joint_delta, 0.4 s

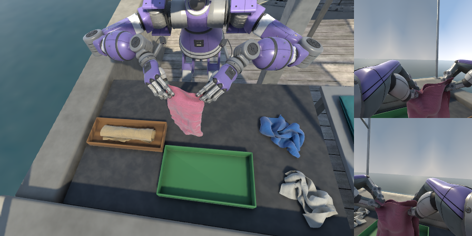R joints 106 61 -67 135 35 -51 93, 513 -60 1127, 40 61 -68, 87 0 50, 0, tips 14 40 125, 20 51 126, 4 50 125, -12 47 122. L joints 92 58 -54 134 36 -47 88, 514 48 1127, 36 -70 -62, -86 1 -50, 0, tips 14 -39 125, 23 -50 126, 5 -50 126, -13 -47 121. Torso joints 399. Base. Camera 926 79 1647, -51 -16 -85, -14 98 -11

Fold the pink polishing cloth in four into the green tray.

R500501500501500500500500t504529487i499482492m500492496r500501500 L500500500501500499500500t505471487i496518492m501508495r500499500 B522500500
